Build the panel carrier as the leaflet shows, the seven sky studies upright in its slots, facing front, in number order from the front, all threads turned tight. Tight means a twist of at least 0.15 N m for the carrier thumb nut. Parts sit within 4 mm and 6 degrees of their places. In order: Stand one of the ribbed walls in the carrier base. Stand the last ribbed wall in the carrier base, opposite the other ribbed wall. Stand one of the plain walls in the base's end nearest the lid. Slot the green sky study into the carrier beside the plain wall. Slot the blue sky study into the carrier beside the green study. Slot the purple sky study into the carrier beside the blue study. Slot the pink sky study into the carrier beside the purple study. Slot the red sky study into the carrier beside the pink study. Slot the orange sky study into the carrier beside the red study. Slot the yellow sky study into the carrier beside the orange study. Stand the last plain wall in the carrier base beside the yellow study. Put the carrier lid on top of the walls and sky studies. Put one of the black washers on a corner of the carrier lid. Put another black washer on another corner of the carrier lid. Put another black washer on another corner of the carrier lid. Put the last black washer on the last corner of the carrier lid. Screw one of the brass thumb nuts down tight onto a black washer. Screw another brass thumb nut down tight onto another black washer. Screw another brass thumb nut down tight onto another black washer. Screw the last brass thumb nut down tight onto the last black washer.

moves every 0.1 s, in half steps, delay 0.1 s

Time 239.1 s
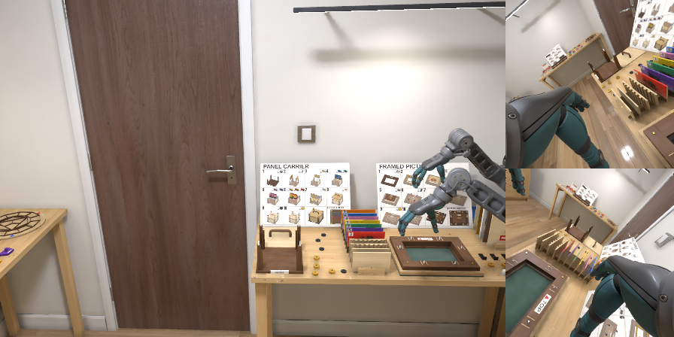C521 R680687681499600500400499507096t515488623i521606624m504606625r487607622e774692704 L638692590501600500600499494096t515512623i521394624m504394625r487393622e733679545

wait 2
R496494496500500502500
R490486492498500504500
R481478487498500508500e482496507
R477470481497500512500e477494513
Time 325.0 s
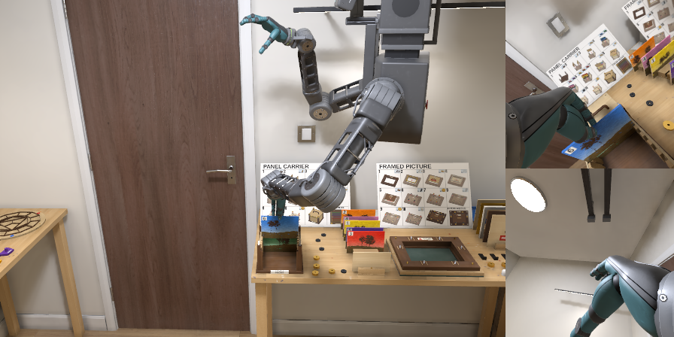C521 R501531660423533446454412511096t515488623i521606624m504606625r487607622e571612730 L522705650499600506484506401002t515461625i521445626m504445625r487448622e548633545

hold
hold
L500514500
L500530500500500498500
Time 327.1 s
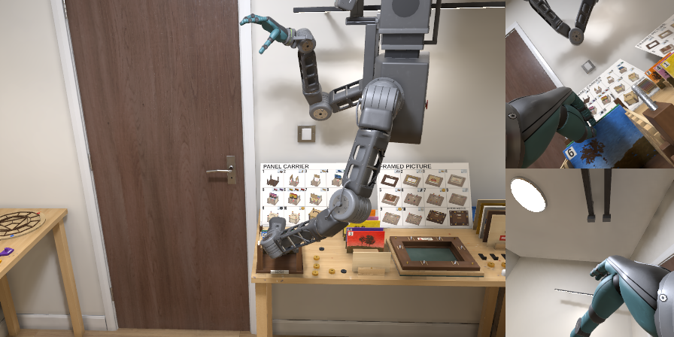C521 R501531660423533446454412511096t515488623i521606624m504606625r487607622e571612730 L522723648503570571487571431002t514460625i521444626m504445625r487448622e571652559

hold
L500500500500500500500
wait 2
Lt501498499
Lt501499499i500503499
L502502502498500500500t500499500i500501500
L502504504t500501500i500499500m500499500r500499500
L502504504498502500500t500503500i500496500m500496500r500496500
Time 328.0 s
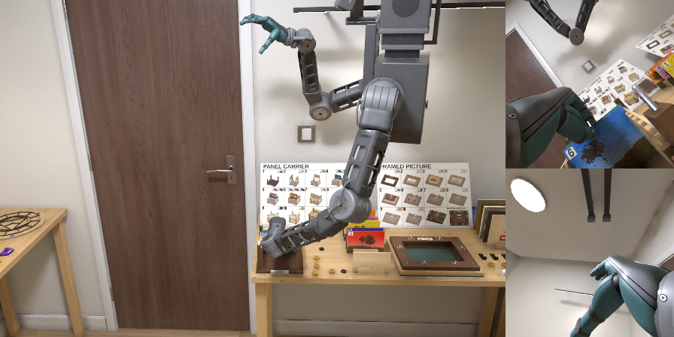C521 R501531660423533446454412511096t515488623i521606624m504606625r487607622e571612730 L522723648503570571487571430002t514461624i521444626m504445625r487448622e571652559

Lt500507500i500495500m500494500r500493500
L502502502t500507500i500495499m500494500r500492500
Lt501506500i500499499m500498500
Lt501501500
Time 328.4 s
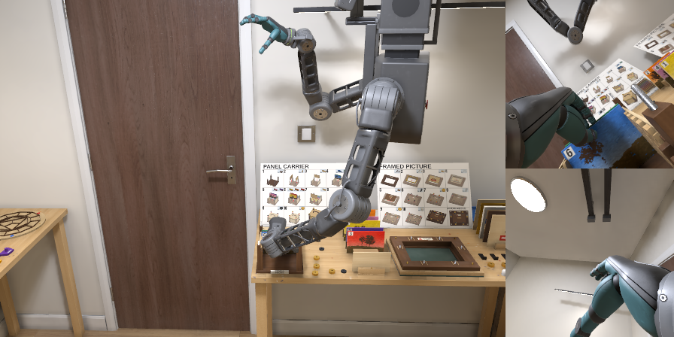C521 R501531660423533446454412511096t515488623i521606624m504606625r487607622e571612730 L523724649504571570486570430014t514467624i521438625m504439625r487441621e571652559

hold
hold
L498496500496500500500t500499500
L498484502486500501500i500501500
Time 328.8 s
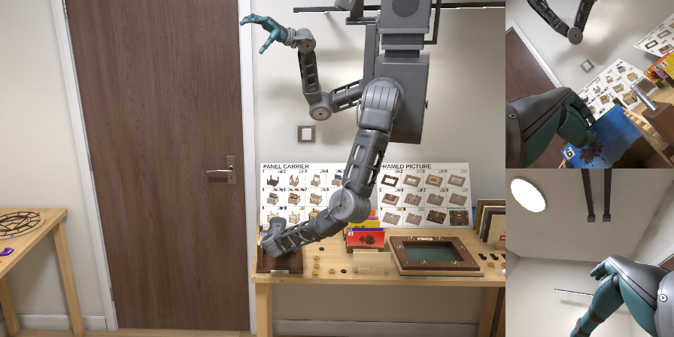C521 R501531660423533446454412511096t515488623i521606624m504606625r487607622e571612730 L523723649504571570486570430014t515467624i521439625m504439625r487439622e571652559

L500472502474500500500
L502462504466500501500
L505460506464500503500
L515464509462500504500
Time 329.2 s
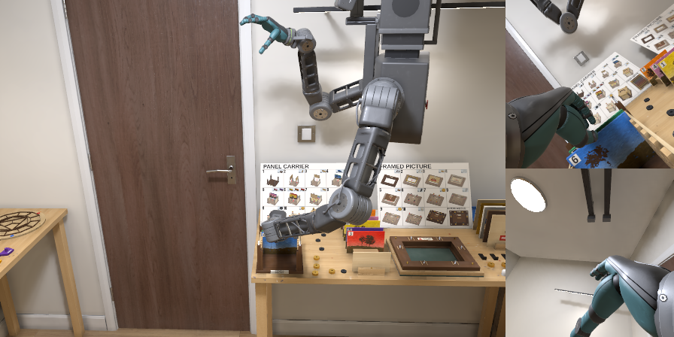C521 R501531660423533446454412511096t515488623i521606624m504606625r487607622e571612730 L523718649503584555485554417013t515467624i521440625m504439625r487439622e569648550

L529470509462498502500
L539476510462498502500
L547482510462498500500
L549484511464498499500
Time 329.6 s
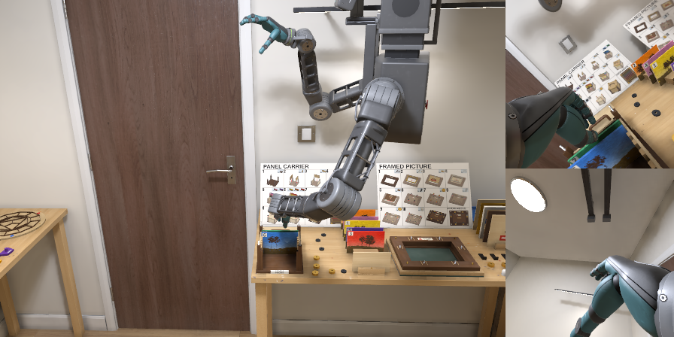C521 R501531660423533446454412511096t515488623i521606624m504606625r487607622e571612730 L529713650501596529485529405013t515467624i521440625m504439625r487439622e559638541

L553486511464498499500
L569490512466496501500
L586494514472494501500
L602498513
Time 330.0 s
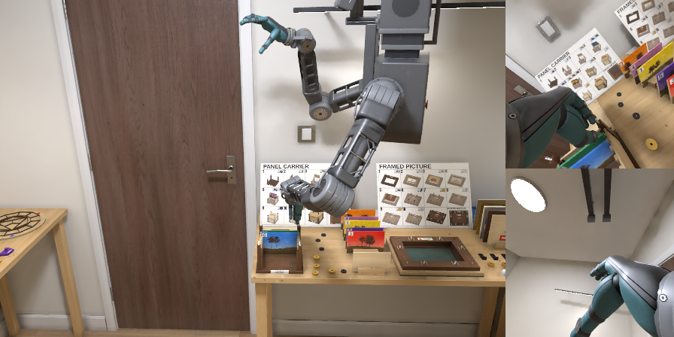C521 R501531660423533446454412511096t515488623i521606624m504606625r487607622e571612730 L543710651500600504487504401013t515467624i521440625m504439625r487439622e554636542

L604502512496496500500
L607504510
L610504512500496500500
L610504512
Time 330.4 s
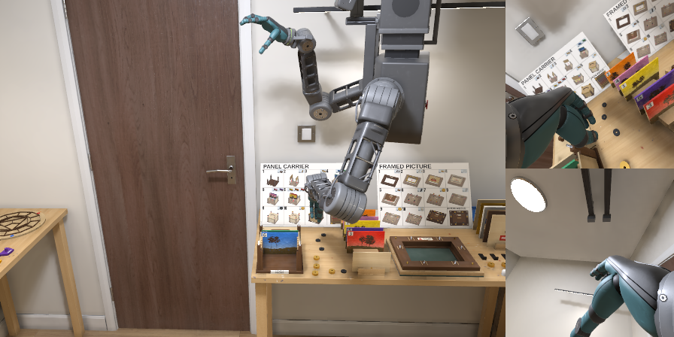C521 R501531660423533446454412511096t515488623i521606624m504606625r487607622e571612730 L568710654500600500490500401013t515467624i521440625m504439625r487439622e567643543

L609506510500496500500
L607504510
L610504512500498500500
L610508512500498500500
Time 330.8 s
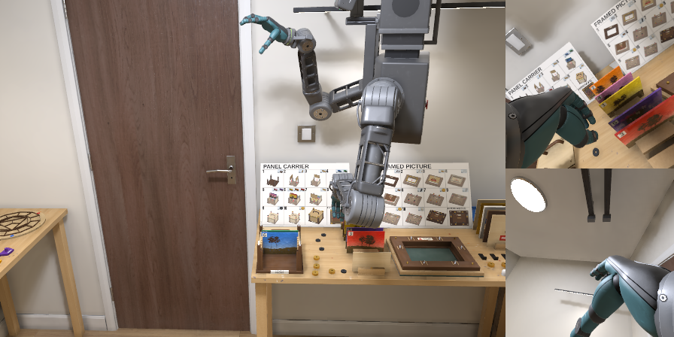C521 R501531660423533446454412511096t515488623i521606624m504606625r487607622e571612730 L588711656500600500492500400013t515467624i521440625m504439625r487439622e578648544

L603512510500496500500
L585522508e557512513
L563528508
L532522503
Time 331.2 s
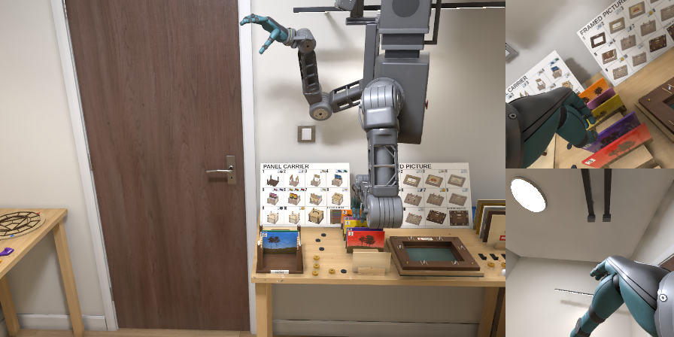C521 R501531660423533446454412511096t515488623i521606624m504606625r487607622e571612730 L608715658500600500494500400013t515467624i521440625m504439625r487439622e593651546

L512510499
L500504500
hold
hold
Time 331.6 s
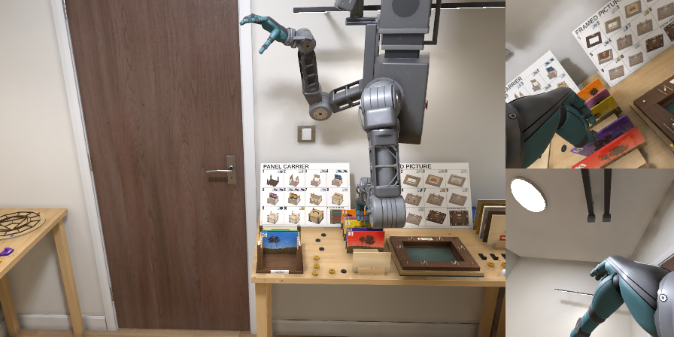C521 R501531660423533446454412511096t515488623i521606624m504606625r487607622e571612730 L611717658500600500494500400013t515467624i521440625m504439625r487439622e596652547

hold
L498510500
L498520500
L498526500
L498526500
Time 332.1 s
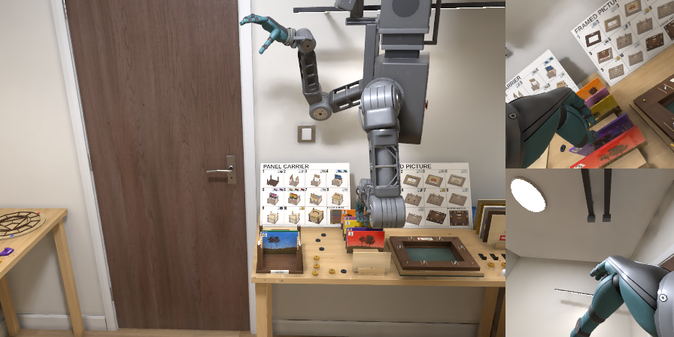C521 R501531660423533446454412511096t515488623i521606624m504606625r487607622e571612730 L611720658500600500494500400013t515467624i521440625m504439625r487439622e596652548

L498524500
L500520500
L500512500
hold
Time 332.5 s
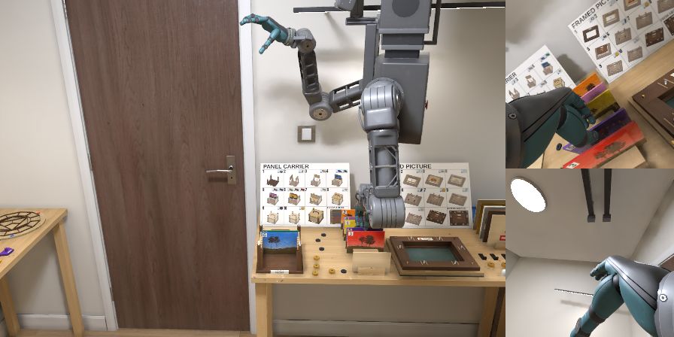C521 R501531660423533446454412511096t515488623i521606624m504606625r487607622e571612730 L611724659500600500494500400013t515467624i521440625m504439625r487439622e596652549

hold
Lt500495500i500504500m500504500r500505500
hold
Lt500495500m500505500r500505500
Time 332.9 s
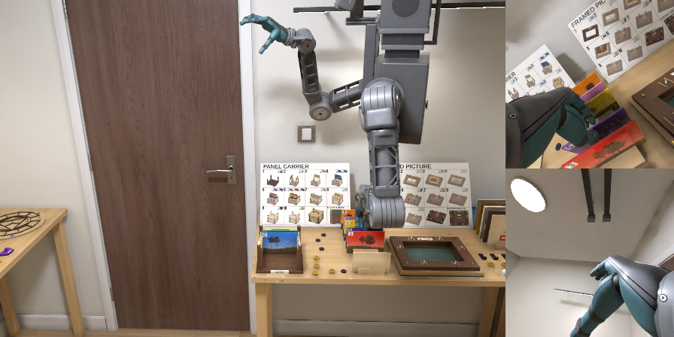C521 R501531660423533446454412511096t515488623i521606624m504606625r487607622e571612730 L611725659500600500494500400007t515464624i521443625m504442625r487443622e596652549

Lt500495500i500504500m500505500r500505500
Lt500496500i500504500m500505500r500505500
Lt500500499i500504500m500502500r500502500
L500502500t500496499i499500500
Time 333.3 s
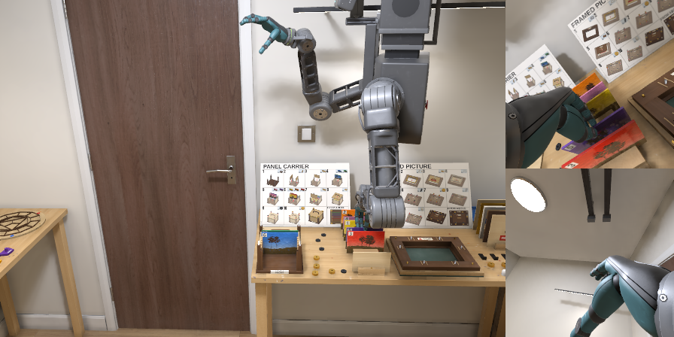C521 R501531660423533446454412511096t515488623i521606624m504606625r487607622e571612730 L611724659500600500494500400002t515462625i522446625m504446626r487446622e596652549

Lt500493498i499500499r500502499
Lr500501499
Li500501499
Li500502500m500502499
hold
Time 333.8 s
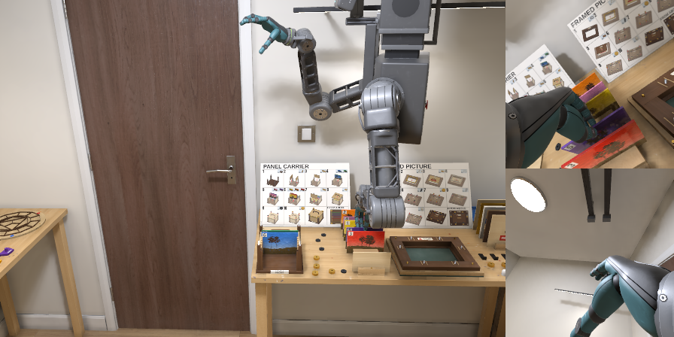C521 R501531660423533446454412511096t515488623i521606624m504606625r487607622e571612730 L611725659500600500494500400001t515461625i521445625m504445626r487446622e596652549

hold
L500490502500498500500
L500478502
L494466503
L484456501
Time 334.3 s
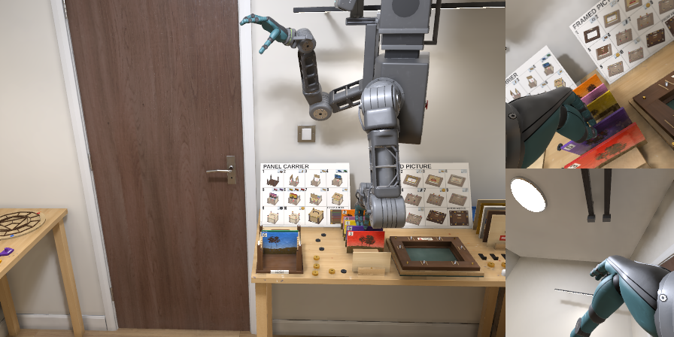C521 R501531660423533446454412511096t515488623i521606624m504606625r487607622e571612730 L611722659500600500494500400001t515461625i521445625m504446626r487446622e596652549

L462446504
L442436503
L428432505
L424430503
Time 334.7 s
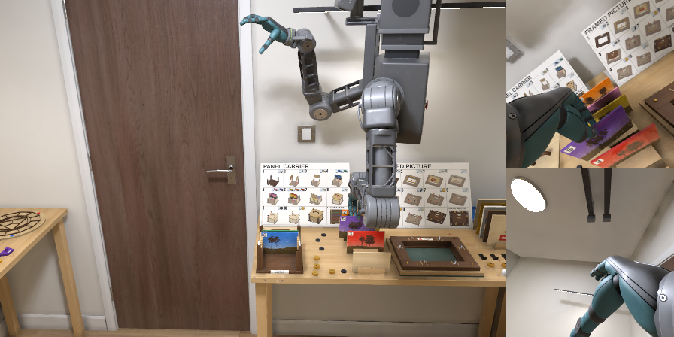C521 R501531660423533446454412511096t515488623i521606624m504606625r487607622e571612730 L601710659500600500494500400001t515461625i521445626m504446625r487447621e591651547

L422430503
L420432500500500502500
L417436492
L412444484500502502500
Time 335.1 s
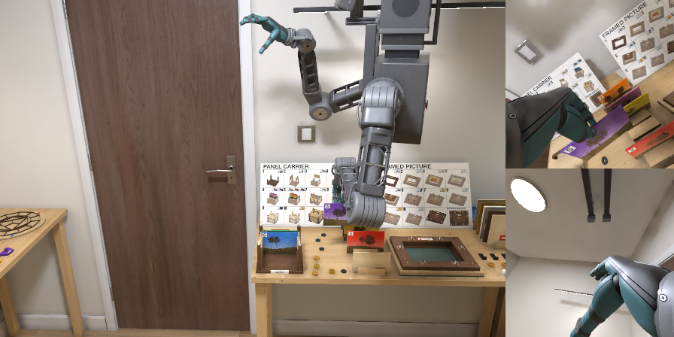C521 R501531660423533446454412511096t515488623i521606624m504606625r487607622e571612730 L582694659499600500494500400001t515461625i521445626m504446625r487447621e577649546

L406460479500504502500
L401474477500504502500
L399486475502504504500
L397494475502506504500
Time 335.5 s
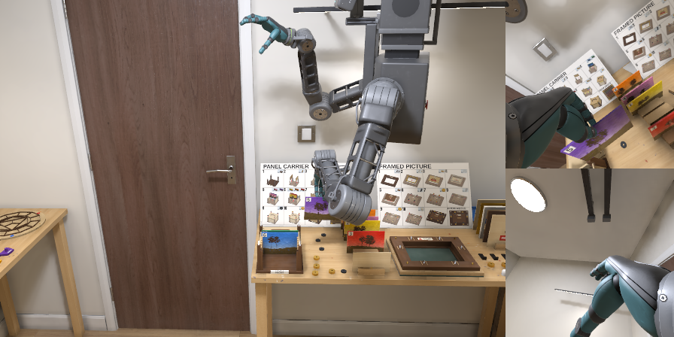C521 R501531660423533446454412511096t515488623i521606624m504606625r487607622e571612730 L564687655498600501492501400001t515461625i521445626m504446625r487447621e567643542

L397500473500506504500
L397498475502506504500
L399498475502504504500
L399500475502504504500
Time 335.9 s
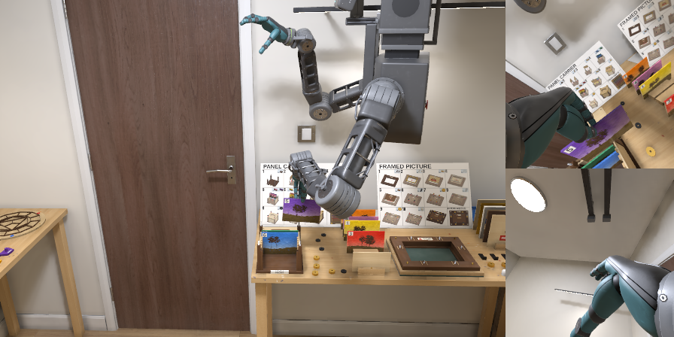C521 R501531660423533446454412511096t515488623i521606624m504606625r487607622e571612730 L540687649495600503487502401001t515461625i521445626m504446625r487447621e555633537

L405514477500504502500
L418530480500504502500
L451548489
L482558496
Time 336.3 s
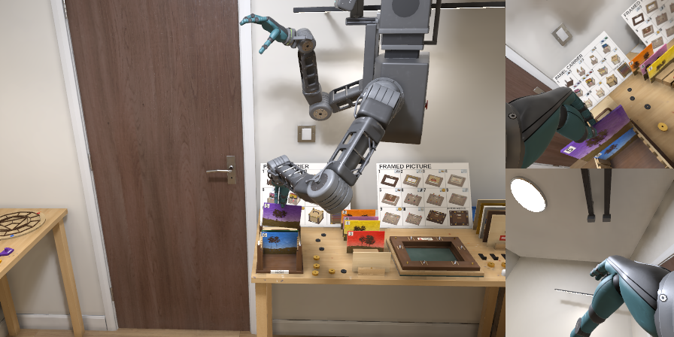C521 R501531660423533446454412511096t515488623i521606624m504606625r487607622e571612730 L524691645494600503485502401001t515461625i521445626m504446625r487447621e551630538

L500544500
L502520500500500502500
L500506500
hold
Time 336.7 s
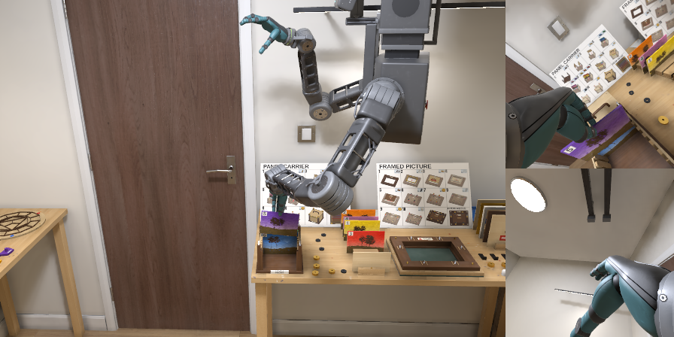C521 R501531660423533446454412511096t515488623i521606624m504606625r487607622e571612730 L523699645493600504484503401001t515461625i521445626m504446625r487447621e552632539

hold
L500500500
hold
hold
